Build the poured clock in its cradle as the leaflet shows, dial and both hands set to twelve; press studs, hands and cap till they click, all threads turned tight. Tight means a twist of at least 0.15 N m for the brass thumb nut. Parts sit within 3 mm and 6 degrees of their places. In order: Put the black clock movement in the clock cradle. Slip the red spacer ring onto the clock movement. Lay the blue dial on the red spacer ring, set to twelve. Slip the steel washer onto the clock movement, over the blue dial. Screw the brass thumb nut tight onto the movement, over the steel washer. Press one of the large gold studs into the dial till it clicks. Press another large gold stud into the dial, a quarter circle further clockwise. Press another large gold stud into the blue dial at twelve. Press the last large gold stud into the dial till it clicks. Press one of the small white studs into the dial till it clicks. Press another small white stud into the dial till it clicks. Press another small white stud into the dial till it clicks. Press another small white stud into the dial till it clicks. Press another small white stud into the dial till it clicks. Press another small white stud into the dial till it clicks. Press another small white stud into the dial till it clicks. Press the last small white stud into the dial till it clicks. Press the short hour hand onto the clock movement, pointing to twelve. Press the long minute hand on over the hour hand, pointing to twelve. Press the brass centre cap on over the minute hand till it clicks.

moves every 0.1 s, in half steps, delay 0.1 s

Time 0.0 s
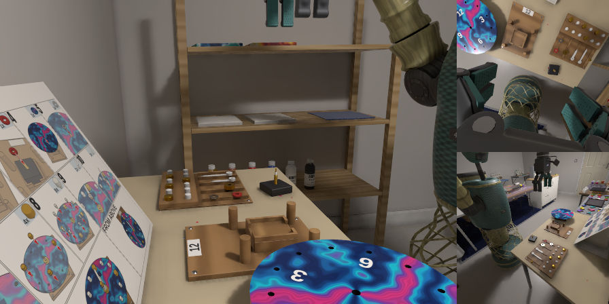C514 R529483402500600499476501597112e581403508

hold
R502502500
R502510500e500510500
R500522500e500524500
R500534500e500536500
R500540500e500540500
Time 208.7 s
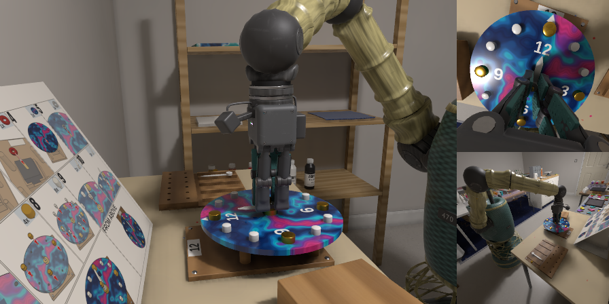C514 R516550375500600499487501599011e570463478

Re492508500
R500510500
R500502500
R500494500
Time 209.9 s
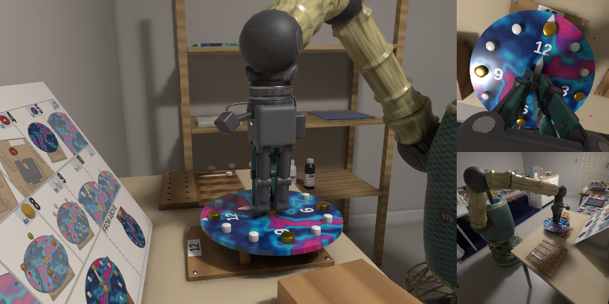C514 R516550375500600500487500599019e570464478

hold
R502498500
R500486500
R499472504
R495464524
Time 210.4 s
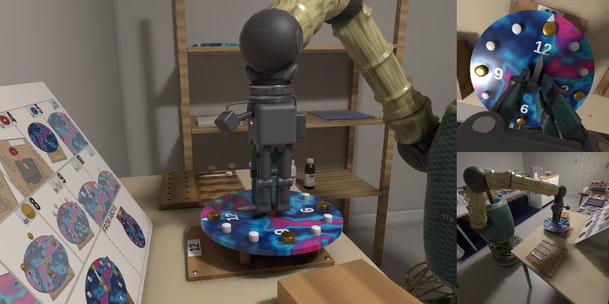C514 R516549375500600500487500599022e570463478

R491464549500500500508e505486546
R486474579e502486571
R481488601e504488585
R478498610e504492589
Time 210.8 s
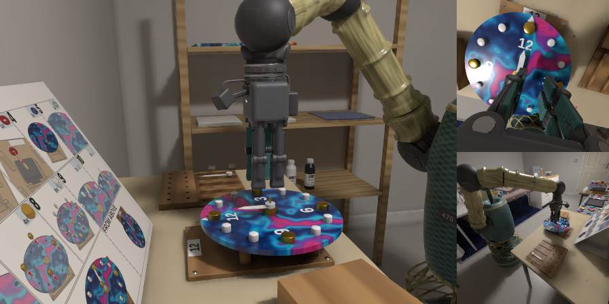C514 R514542385500600500487500599030e571460488

R478504610e504496589
R480510607e504498587
R480512609e506502585
R480516607502502500500e505506583
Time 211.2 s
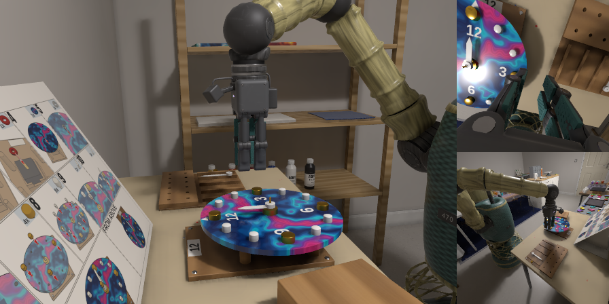C514 R509543408500600499487501599030e572459507

R478518608e507510583
R479520605e507512581
R479524605e508514578
R479530602e507516574
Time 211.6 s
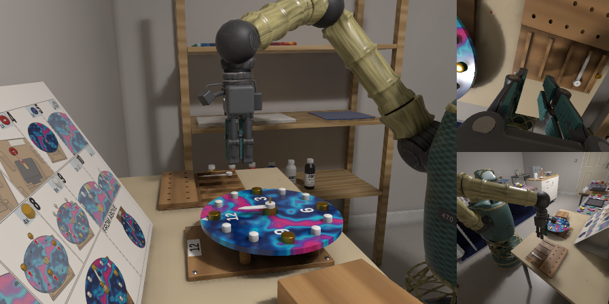C514 R505547432500600499488501599030e574461526

R481534595e506520568
R485536577e503518555
R491536558e501516539
R495530532e499510521
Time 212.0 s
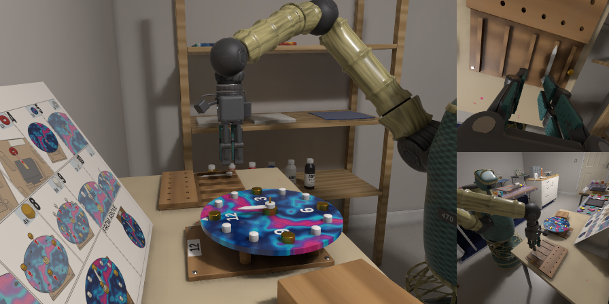C514 R501555452500600499488501599030e575465541

R497522515e497506507
Re498502500
hold
hold
